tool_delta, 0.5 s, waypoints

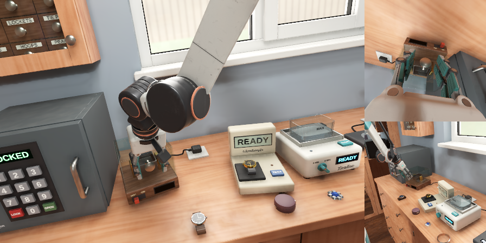R -137 343 558, -15 90 41, -94 0 -34, 60. Camera 480, -5 37 93, 99 13 0

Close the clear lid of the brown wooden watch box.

R486500433500500500540
